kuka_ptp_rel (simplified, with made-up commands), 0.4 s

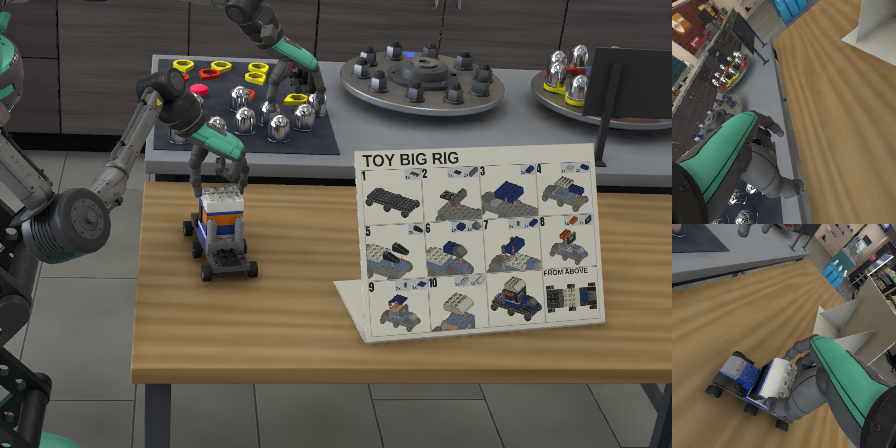R joints 38 6 -60 103 3 -92 52, 433 93 124, 1 -1 -100, 98 18 1, 38, tips 16 11 124, 17 83 126, 6 45 63, -10 43 56, -22 42 51. L joints 68 60 -66 97 50 -68 50, 578 306 198, -1 0 -100, -98 -19 1, 49, tips 15 -3 124, 15 -90 125, 6 -44 74, -10 -40 66, -21 -39 59. Torso joints 305. Base. Camera 350 -1650 969, 15 88 -46, 99 -12 8

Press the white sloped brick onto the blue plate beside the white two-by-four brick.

R: PTP_REL {A1 -0.22, A2 -0.40, A3 0.25, A4 -1.67, A5 0.70, A6 0.28, A7 -0.28}
R: GRIP(22.9)
L: PTP_REL {A1 0.03, A2 -0.06, A3 0.01, A4 -0.11, A5 0.03, A6 -0.01, A7 -0.07}
L: GRIP(48.9)
